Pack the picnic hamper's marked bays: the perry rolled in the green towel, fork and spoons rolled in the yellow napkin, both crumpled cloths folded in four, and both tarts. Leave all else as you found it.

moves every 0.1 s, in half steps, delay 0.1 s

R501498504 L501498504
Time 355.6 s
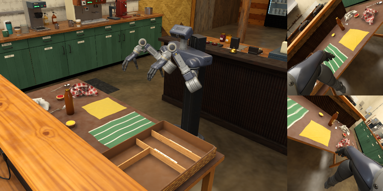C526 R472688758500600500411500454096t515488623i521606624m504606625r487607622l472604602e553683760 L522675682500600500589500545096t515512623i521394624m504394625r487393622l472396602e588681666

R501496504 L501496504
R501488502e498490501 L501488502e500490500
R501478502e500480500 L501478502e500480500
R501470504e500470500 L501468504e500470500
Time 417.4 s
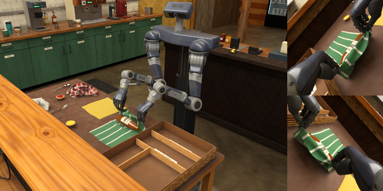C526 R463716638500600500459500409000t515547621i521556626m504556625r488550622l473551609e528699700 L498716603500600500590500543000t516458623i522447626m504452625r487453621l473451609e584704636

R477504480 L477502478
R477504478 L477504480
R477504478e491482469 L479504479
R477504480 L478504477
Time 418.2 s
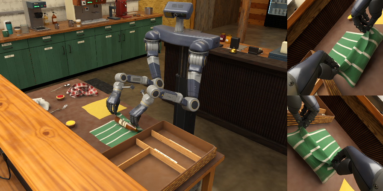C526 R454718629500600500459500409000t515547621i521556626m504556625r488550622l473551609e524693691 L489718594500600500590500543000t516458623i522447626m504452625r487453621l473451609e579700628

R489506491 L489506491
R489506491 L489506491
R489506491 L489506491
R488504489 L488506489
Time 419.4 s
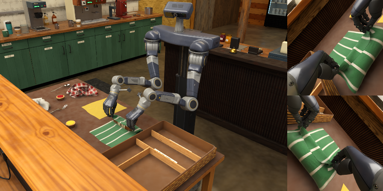C526 R449721624500600500459500409000t515547621i521556626m504556625r488550622l473551609e520691688 L485721589500600500590500543000t516458623i522447626m504452625r487453621l473451609e576698626

hold
R499506504 L501504502
R499514502 L499512502
R498518501 L499518502
R500518500 L501518502
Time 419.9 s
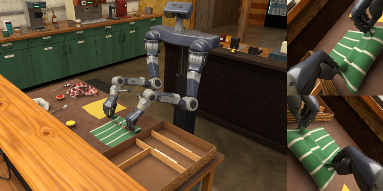C526 R449723624499600500459500409000t515547621i521556626m504556625r488550622l473551609e520692689 L484723589500600500590500543000t516458623i522447626m504452625r487453621l473451609e576698626

R501516502 L501516502
R501514502 L501516502
R501510502 L501510502
hold
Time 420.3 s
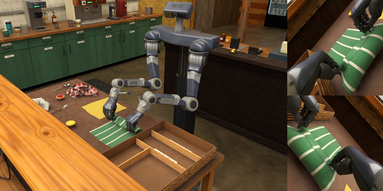C526 R449727624500600500459500409000t515547621i521556626m504556625r488550622l473551609e520693690 L484727589500600500590500543000t516458623i522447626m504452625r487453621l473451609e577699627

hold
hold
R500498500t505528483i498479490m501490495r500501500l499502500 L500496500t505467481i496524489m501509495r500498501l499498500
R498496499t503510494i499491495m501498497r499508500l499507501 L498496499t502485492i498509495m501498498r499491501l499495500
R497496497t501488502i499506499m500508500r500515500l499513501 L497498497t500507500i499490500m501485501r500486501l498485501
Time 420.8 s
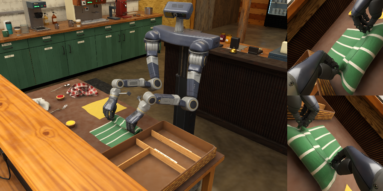C526 R449727624500600500459500409000t515547621i521556626m504556625r488550622l473552609e520693690 L484727589500600500590500543000t516458623i522448626m503453625r487452621l473451609e577699627

R498498499t500479503i499511500m500511500r500512500l500514500 L497498497t500516501i499485500m501482501r500483500l499484501
R496498499t501477504i499511500m500511501r500509500 L498498499t500519502i499484499m501483501r501489499l500489500
R498498499t500486501i500507500m500505500r500505500l500506499 L498498499t500512501i500492499m501492500r500493499l501493499
R498498499t501493501i500502500m500501500 L498498499t500503500i500498499m500498500r500497500l501495499
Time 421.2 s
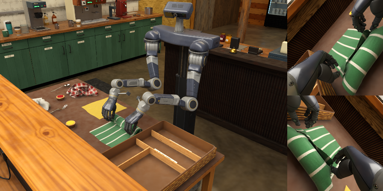C526 R448727623500600500459500409021t515530624i521566625m504567625r487564622l472567610e519692689 L483726588500600500590500543021t515471624i521434626m504435625r487435622l471435610e576698626

R498498499t500499500r500502500l500502500 L498498499i500501500m500501500
R498498499t500501500i500499500 L496496499
R497496497t500502500 L495494497i500501500
R495482497t500502500 L497484497
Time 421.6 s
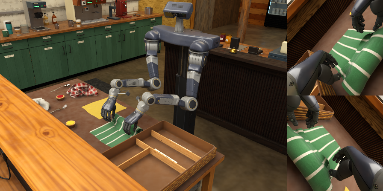C526 R447727622500600500459500409028t515524624i521568625m504568625r487568622l472570609e519692688 L482726587500600500590500543027t515474624i521432625m504433625r487432622l472430609e575698626

R493470498 L498472494
R493466498e493480477 L498464494
R494464500 L498462494
R497454511 L510456499
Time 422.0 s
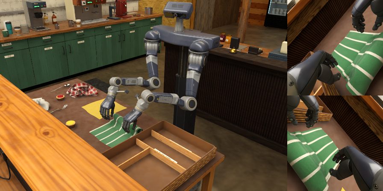C526 R446722621500600500459500409026t515526624i521567625m504568625r487568622l472570609e517689685 L482721586500600500590500543026t515474624i521433625m504433625r487432622l472430609e574696623

R501446525 L521446502
R502444529 L528444504e505490482
R504448526 L526446505
R501468518 L516468504
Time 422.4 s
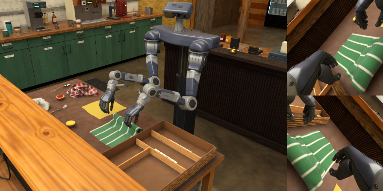C526 R445711625499600500459500409026t515526624i521567625m504568625r487568622l472570609e517687683 L485710585500600500590500543026t515474624i521433625m504433625r487432622l472430609e574694620

R500490508 L505490503
hold
hold
B503500500
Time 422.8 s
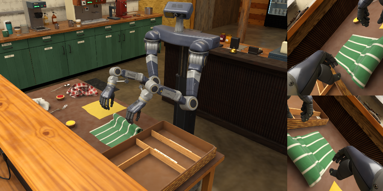C526 R445707627499600500459500409026t515526624i521567625m504568625r487568622l472570609e517686682 L487706585500600500590500543026t515474624i521433625m504433625r487432622l472430609e574694619

B513500501
B526500502
R494504495 B535501503
L492506494 B538501503
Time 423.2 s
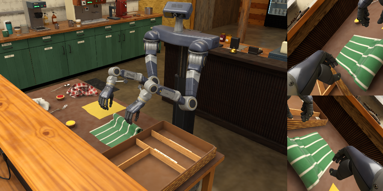C526 R443706623499600500459499409026t515526624i521567625m504568625r487568622l472570609e513686678 L485705582499600499590501543026t515474624i521433625m504433625r487432622l472430609e571693615

B534501503
B524500502
B510500501
hold
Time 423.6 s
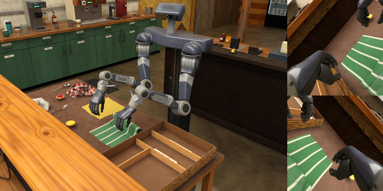C526 R431708609500600501460501408026t515526624i521567625m504568625r487568622l472570609e503686667 L474707569500600501590499544026t515474624i521433625m504433625r487432622l472430609e561693605

hold
hold
hold
hold
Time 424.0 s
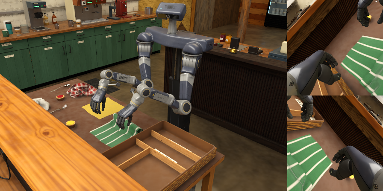C526 R433706611499600500460500408026t515526624i521567625m504568625r487568622l472570609e503686667 L475706571500600500590500544026t515474624i521433625m504433625r487432622l472430609e561693605

hold
hold
hold
hold
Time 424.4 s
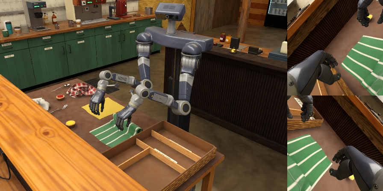C526 R432707610500600500460500408026t515526624i521567625m504568625r487568622l472570609e503686667 L474706570500600500590500544026t515474624i521433625m504433625r487432622l472430609e561693604

hold
Rt512505500i501511501m500504501
Rt536521494i502532499m500518504r499512502l499503500
Rt549540479i504556487m500552499r498537500l495515499
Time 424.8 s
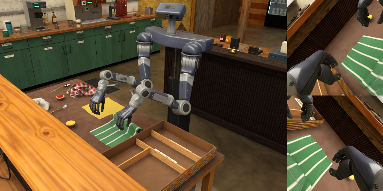C526 R432707610500600500460500408027t518527625i521570625m504569626r487568622l472570609e503686667 L475706570500600500590500544026t515474624i521433625m504433625r487432622l472430609e561693604

Rt537554463i505559475m500566487r496562486l491533492
Rt505557456i504540475m501557477r496557477l490540483
Rt489540468r498533481l494532481
Rt490519485i501507493m500512490l498516488
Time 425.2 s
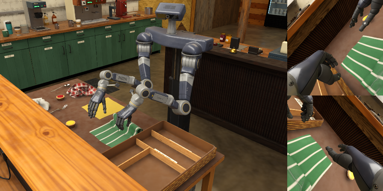C526 R432707610499600500460500408038t569584589i526637605m504638616r483629611l464603602e503686667 L475706570500600500590500544026t515474624i521433625m504433625r487432622l472430609e561693604

Rt495506495i500503496m500507492r500507493l499508493
R503500503t496501500l499505495 L502498501t500504500i500496500m500496500r500496500l500496500
R529510514495506504500t497501500l499503496 L509494495500504500500t500513500i500487500m500487500r500488500l500488500
R558524526488510508500i500499500l499502497 L519490488500508500500t500520500i500480500m500480500r500483500l500480500
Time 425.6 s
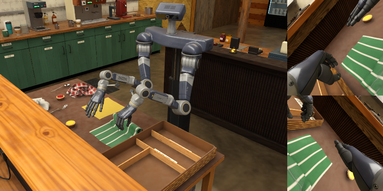C526 R432707610499600500460500408028t557603574i526642599m504652603r483644599l461621587e503686667 L475706570500600500590500544028t515475624i521432625m504432625r487431622l472429609e561693604

R571528533485512511500i500499500l500501499 L524486484500510500500t500525500i500476500m500476500r500477500l500478497
R571528535485514511500i500503496 L526484484500510500500t500522500i500482501m500479500r500481500l500483494
R571530533486514508500e537552623 L524486484500510500500r500486499
R568530532486512508500i501505494e511544634 L521488485500510500500i500494500r500493500
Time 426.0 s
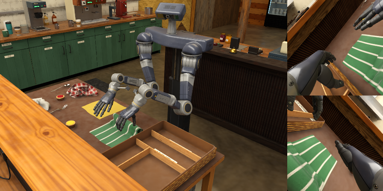C526 R448713617490599489451485414027t556604574i526639602m504653602r483645598l460623585e517702695 L480703566500600500593500537087t515505624i521403626m504402626r487404622l472403606e564693602

R563528529488512508500 L521490485500508500500r500496500
R558524526488510508500 L519490486500508500500
R558522524488510508500i500499500 L519490486500508500500
R563526527486512508500i500503496e372492603 L521488485500508500500
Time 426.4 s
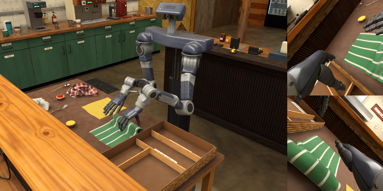C526 R460719622483597481446474420028t556604574i527641601m504653602r483645598l460623585e509708719 L484702562500600500595500531094t515508624i521399626m504399626r487398622l473403606e565692601

R568530530485512507500e409482571 L521488485500510500500
R571534533485514507500e447482547 L524488484500510500500
R574532532486514508500e475488527 L526488484500510500500
R574532532486512508500i500499500e493496512 L526488484500510500500
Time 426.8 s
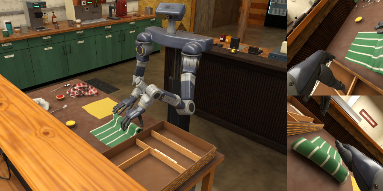C526 R474724628474592472441462429028t556604574i526641601m504653602r483645598l460623585e487705737 L489699559500600500597500524094t515508624i521398626m504399626r487398622l473403606e567690599

R562526525487510506500i500503496e503500503 L521488485500508500500
R531514514
R507504504500502500500
Ri501503496
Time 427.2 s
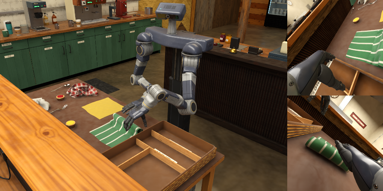C526 R486730633467588466439452437028t556604574i526640601m504653602r483645598l460623585e486704739 L493697555500600500598500518094t515508624i521398626m504399626r487398622l473403606e569689597

hold
R500504500i500499500
R499518496i500503496
R497530490
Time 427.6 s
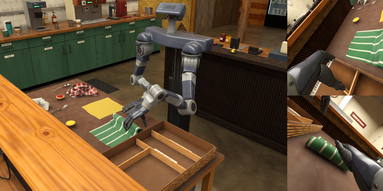C526 R485731632467588466439453437027t556604574i526639603m504653602r483645598l460623585e486704739 L493697556500600500598500518094t515508624i521398626m504399626r487398622l473403606e569689597

R497534489
R496532493
R497522497
R498514501i500499500
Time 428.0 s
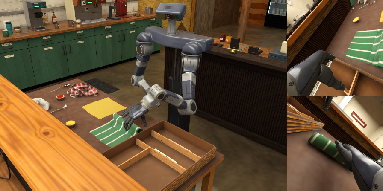C526 R485737630467588467438453437028t556604574i526641601m504653602r483645598l460623585e488705738 L493697555500600500598500518094t515508624i521398626m504399626r487398622l473403606e569689597

R500512500i501503496
R500510500
R501508502i501503495
Ri500500499
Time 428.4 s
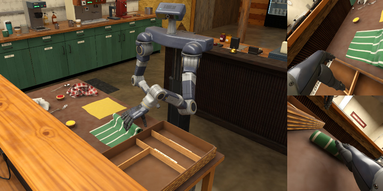C526 R484740630467588466439452437029t556604574i526642598m504653602r483645598l460623585e488705738 L493697556500600500598500518094t515508624i521398626m504399626r487398622l473403606e569689597

Ri500500498
Ri501500498
R498500499i501500498
R486500489i501500497
R480500481
